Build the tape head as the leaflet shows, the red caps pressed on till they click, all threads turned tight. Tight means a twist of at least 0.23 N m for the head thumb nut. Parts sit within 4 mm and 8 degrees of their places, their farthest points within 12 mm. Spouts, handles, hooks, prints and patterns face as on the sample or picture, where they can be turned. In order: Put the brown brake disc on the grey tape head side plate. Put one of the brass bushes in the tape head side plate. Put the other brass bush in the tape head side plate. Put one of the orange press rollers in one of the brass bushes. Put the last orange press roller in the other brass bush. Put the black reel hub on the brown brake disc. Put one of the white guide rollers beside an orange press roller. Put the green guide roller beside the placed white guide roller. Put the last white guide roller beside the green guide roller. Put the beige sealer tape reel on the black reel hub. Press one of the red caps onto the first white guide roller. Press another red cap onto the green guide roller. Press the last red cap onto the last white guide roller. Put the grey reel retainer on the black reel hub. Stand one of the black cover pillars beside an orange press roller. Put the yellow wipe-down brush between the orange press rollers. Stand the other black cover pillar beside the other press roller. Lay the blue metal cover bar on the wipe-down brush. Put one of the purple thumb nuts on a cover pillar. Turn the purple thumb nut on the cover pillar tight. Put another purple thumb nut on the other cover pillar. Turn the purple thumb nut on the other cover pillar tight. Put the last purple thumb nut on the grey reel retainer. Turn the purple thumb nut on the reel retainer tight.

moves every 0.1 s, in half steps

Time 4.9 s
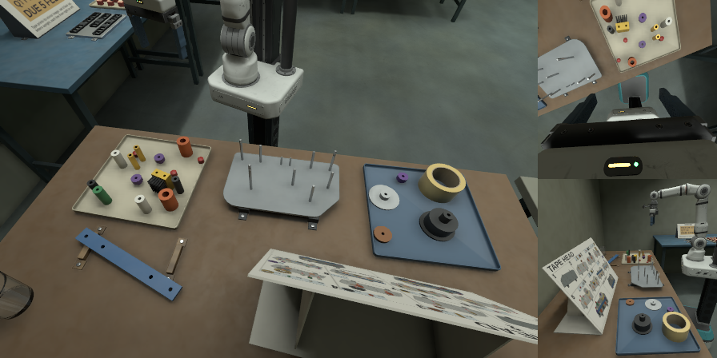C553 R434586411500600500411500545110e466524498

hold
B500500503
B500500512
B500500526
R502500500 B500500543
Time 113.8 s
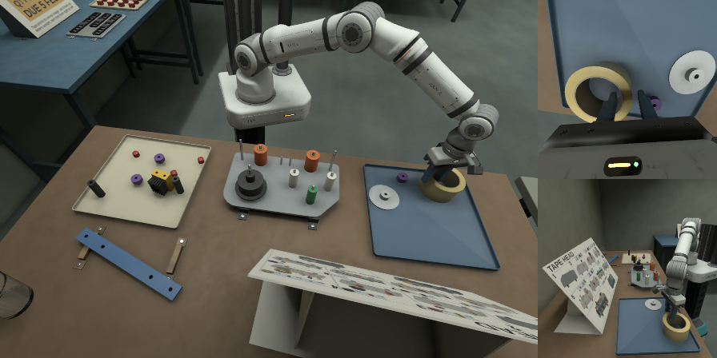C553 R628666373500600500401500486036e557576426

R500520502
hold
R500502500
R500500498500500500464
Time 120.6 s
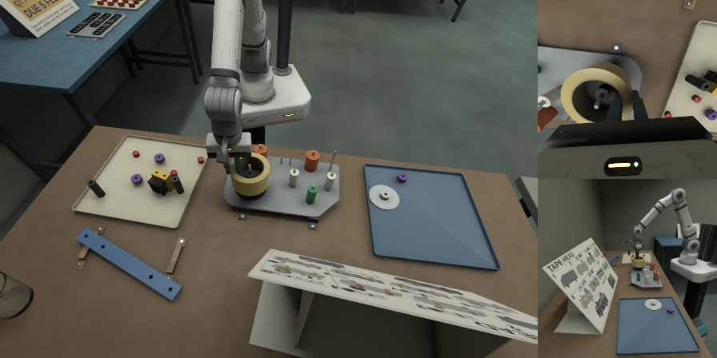C553 R475650367500600500400500494016e482532438

R500510500
R500518500
R500526500
R500530500
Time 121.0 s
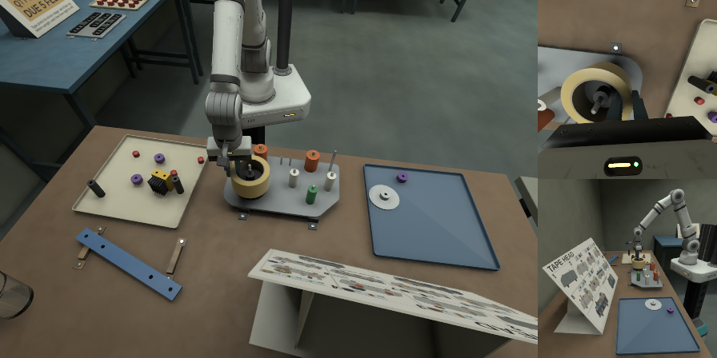C553 R475653367500600500400500494016e482533436

R500532500
R500528500501500502500
R500524500501500504500
R500520500499500506500
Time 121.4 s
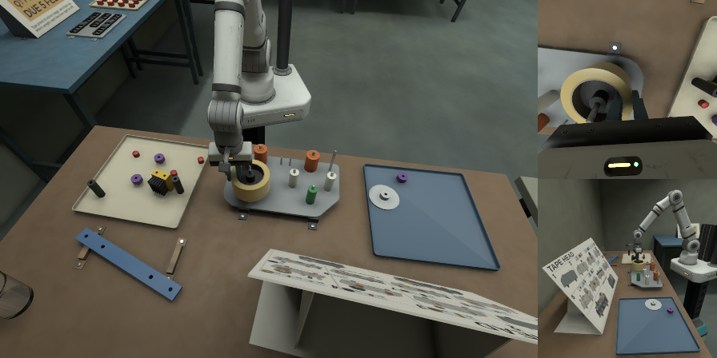C553 R475657367499600500400499494016e482535433

R500520502499500506500
R500522502
R500522502501500506500
R500516500499500504500
R500508500500500502500
R500504500500500500500
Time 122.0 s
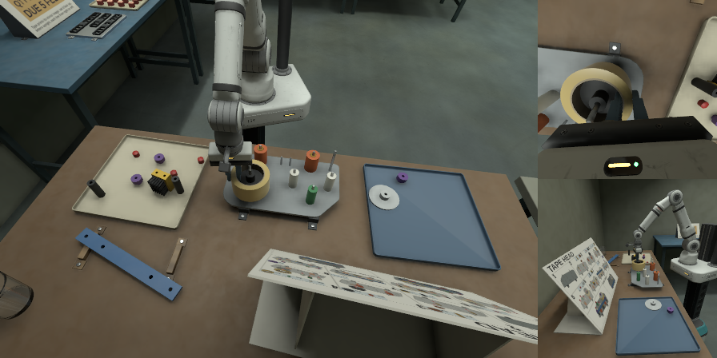C553 R475657367499600500400499494016e482535433

R500500500
hold
hold
R500500500500500498500
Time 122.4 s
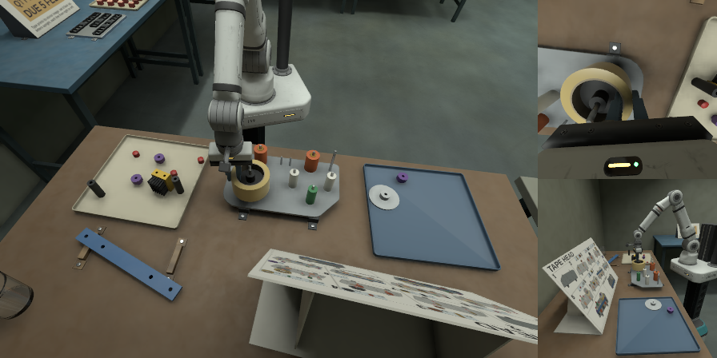C553 R475657367499600500400499494016e482535433

R500500500500500498510
hold
hold
hold
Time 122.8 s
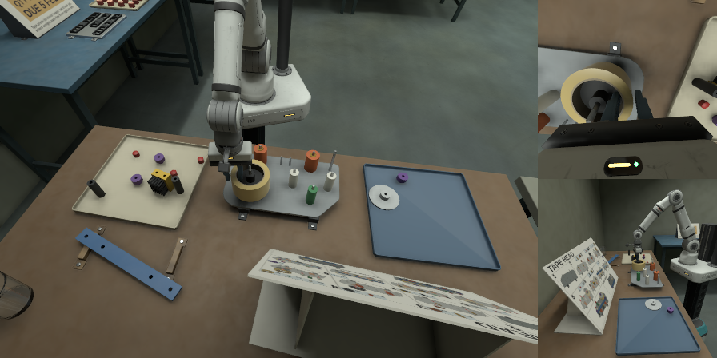C553 R475657367500600500400500494026e482535433

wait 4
R500502500
hold
hold
hold
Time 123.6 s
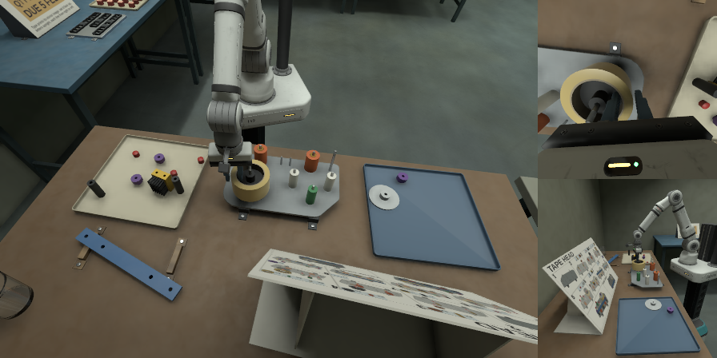C553 R475658367500600500400500494026e482535432

R500484500
R500468500
R495446503
R486434505500500500511
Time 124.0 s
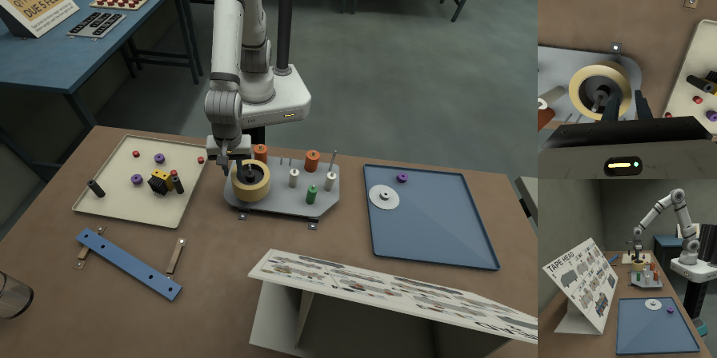C553 R475649367500600500400500494026e482533437

R455444516
R424466525
R406488531
R403504535
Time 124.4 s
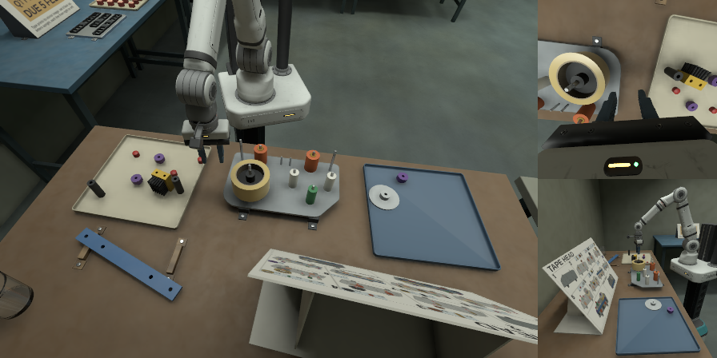C553 R459643372500600500400500494037e478530444

R405514535
R404520533
R404524533
R406526533
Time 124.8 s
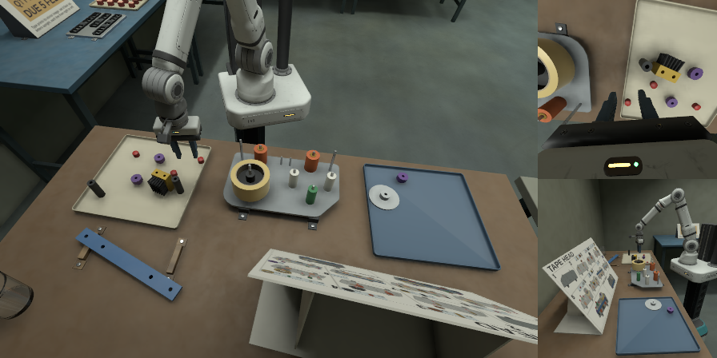C553 R439648380500600500400500494037e471531444

R413528531
R422532527
R440536521
R458534515
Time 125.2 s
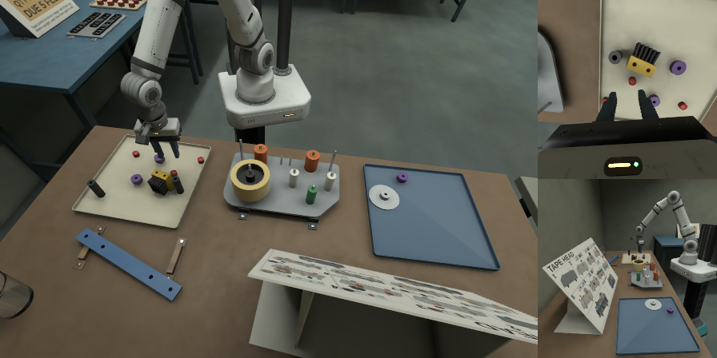C553 R424655385500600501400500494037e462533442

R477530509
R491522504
R498512501
hold
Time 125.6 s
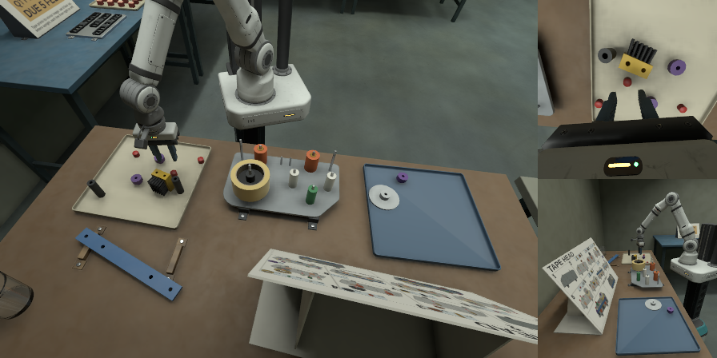C553 R422659386500600501400500494037e459535440

hold
hold
R500514498
R500530498498500500500
R500550500
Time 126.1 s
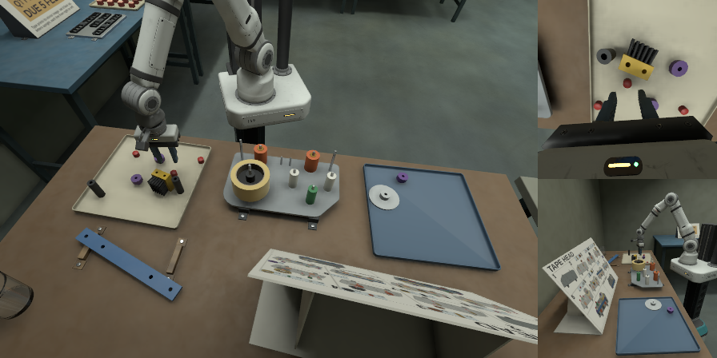C553 R422662386500600500400500494037e458536438

R500562502
R500562500
R500554500
R500538500
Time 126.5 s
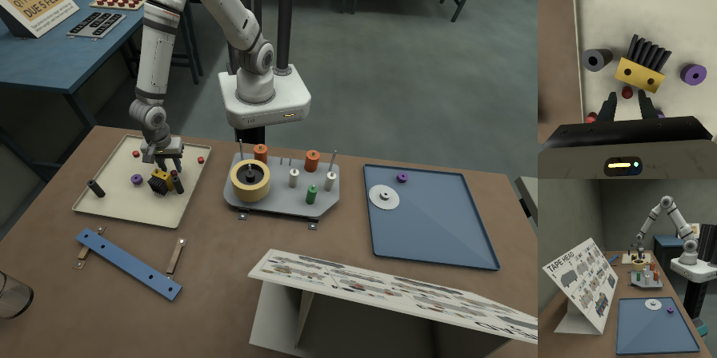C553 R422674386500600500400500494037e453542432

R500524500
R500512500
hold
hold
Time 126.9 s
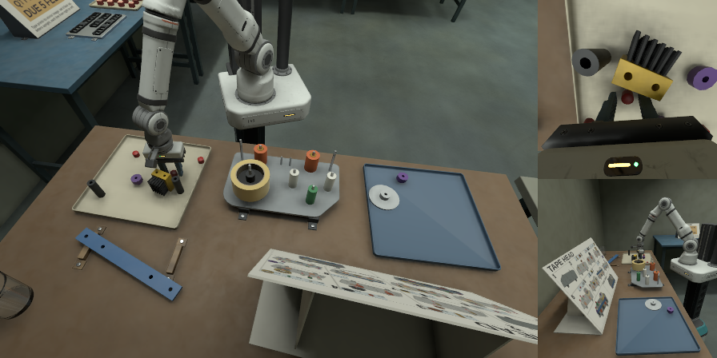C553 R422678386500600500400500494037e452544430

R500498500500500500463
hold
hold
hold
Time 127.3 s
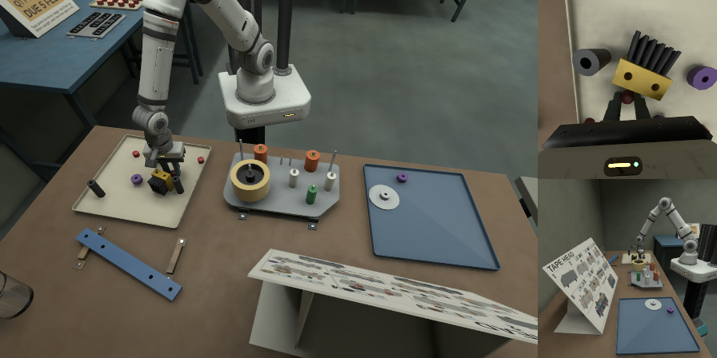C553 R422678386500600500400500494020e452544430

hold
hold
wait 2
R500482500
R500462500
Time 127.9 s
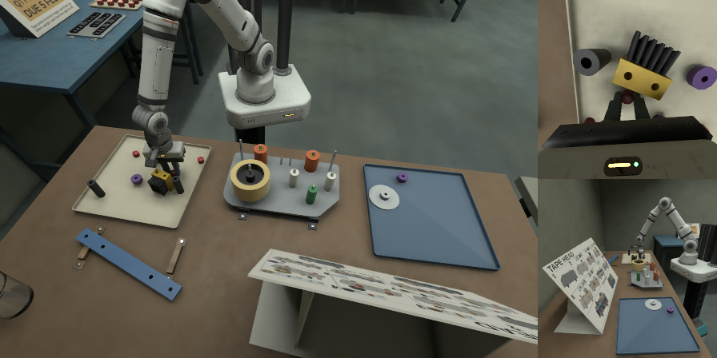C553 R422676386500600500400500494019e452543431

R502436500
R508418500
R536416494
R568426489
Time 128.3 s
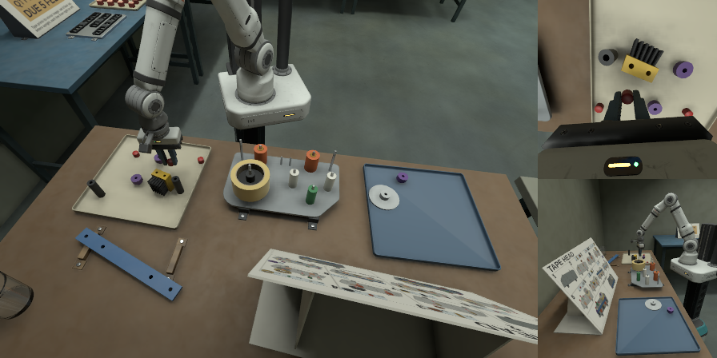C553 R423663385500600499400500494019e460536439

R593446487
R606464488
R610476487
R612482485
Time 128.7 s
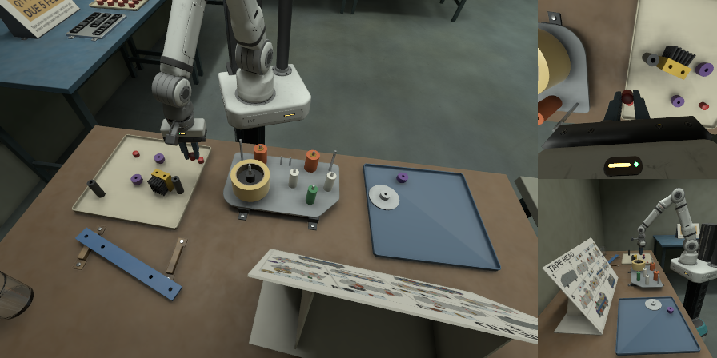C553 R443652383499600500400499494019e472530445

R613484483
R612484485
R612484485
R612484485
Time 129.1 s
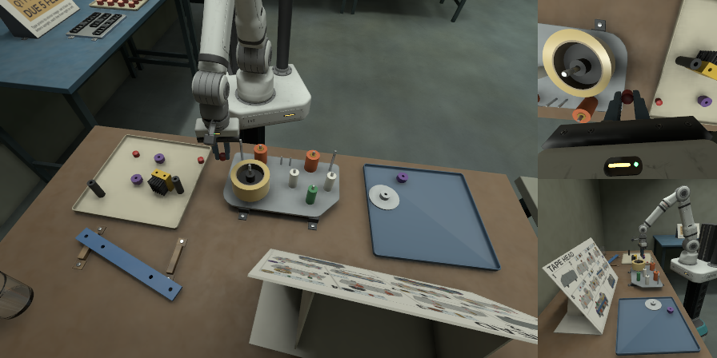C553 R470648379499600500400499494019e481528447

R613484483
R613484483
R613486483
R612488485
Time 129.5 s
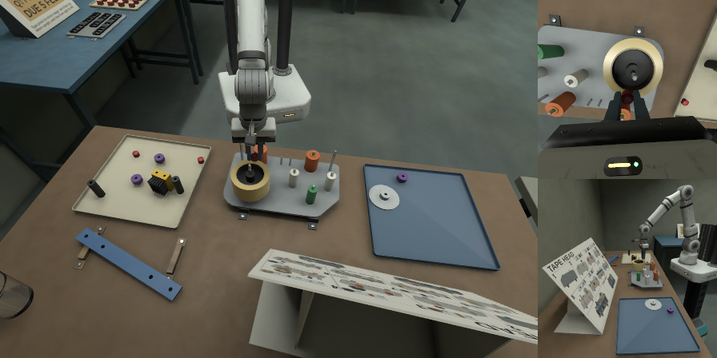C553 R493645376499600500400499494019e489528448

R608492484
R604498485
R587510488
R566520491
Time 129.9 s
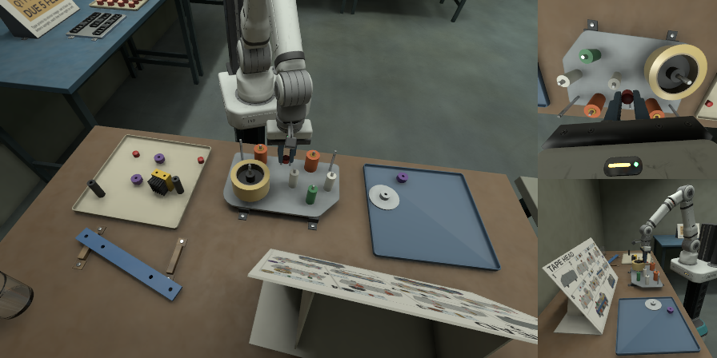C553 R515644373499600500400499494019e496530444

R538524495
R519522496
hold
R500504500
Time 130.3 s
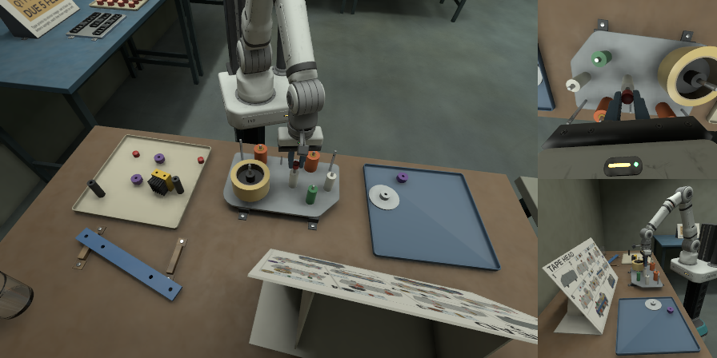C553 R520648372500600500400500494019e499532441

hold
hold
R500506500
R500514500
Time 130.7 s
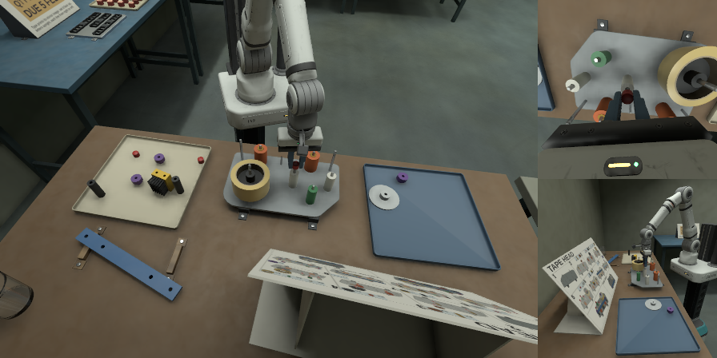C553 R520649372500600499400500494019e499532440

R500518500
R500516500
R500516500
R500516500
